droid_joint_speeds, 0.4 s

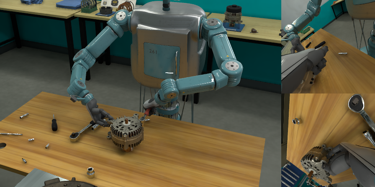R joints 52 34 -51 74 -79 62 -69, 563 -92 129, 13 99 1, 0 1 -100, 7, tips 18 37 123, 22 66 126, 4 53 121. L joints 75 33 -85 92 98 -62 -39, 434 69 97, -15 8 -99, 5 100 7, 0, tips 54 -100 78, 24 -43 57, 5 -40 54. Torso joints 288. Base. Camera 1671 512 958, -81 -33 -48, -38 93 -1

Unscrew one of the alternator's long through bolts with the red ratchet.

[0.00, 0.00, 0.00, 0.01, 0.00, 0.00, 0.01, 1.00, 0.000, 0.000, 0.000, 0.000, 0.000, 0.000, 0.000, 0.000, 0.000, 0.07, -0.15, -0.18, 0.24, -0.87, 0.42, 1.69, 1.00, 0.000, 0.000, 0.000, 0.000, 0.000, 0.000, 0.000, 0.000, 0.000, 0.000, 0.000, 0.000, 0.000]
